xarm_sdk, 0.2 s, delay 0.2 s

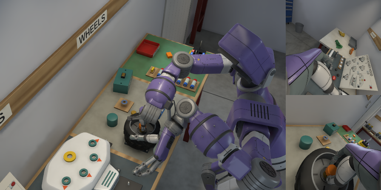R 481 76 967, 0 0 -100, 21 -98 0, 26, tips 15 25 124, 24 67 125, 6 66 125, -10 40 62. L 456 441 1249, 86 14 -49, 31 -91 28, 96, tips 15 12 123, 21 -106 124, 4 -106 125, -13 -107 122. Base. Camera 370 1076 2149, 9 -71 -70, -98 -19 7
right.set_servo_cartesian([481.2, 75.7, 967.3, 180.0, 0.0, 12.3])
right.set_gripper_position(231)
right.move_thumb(15.4, 25.0, 124.3)
right.move_index(24.0, 66.7, 125.1)
right.move_middle(6.2, 65.5, 124.7)
right.move_ring(-9.9, 40.3, 62.3)
left.set_servo_cartesian([456.2, 441.1, 1249.1, 150.7, -55.4, 43.4])
left.set_gripper_position(850)
left.move_thumb(15.0, 12.0, 123.1)
left.move_index(21.1, -105.7, 124.2)
left.move_middle(4.0, -106.2, 125.3)
left.move_ring(-12.6, -106.9, 121.5)
base.move(0.0, 0.0, 0.0)

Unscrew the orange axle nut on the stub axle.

right.set_servo_cartesian([482.6, 75.5, 967.5, 180.0, 0.1, 64.1])
right.set_gripper_position(97)
right.move_thumb(17.2, 45.7, 118.4)
right.move_index(22.7, 55.9, 122.4)
right.move_middle(6.0, 55.8, 121.9)
right.move_ring(-9.9, 40.3, 58.2)
left.set_servo_cartesian([456.3, 440.6, 1249.2, 150.7, -55.4, 43.4])
base.move(0.1, 0.0, 0.0)
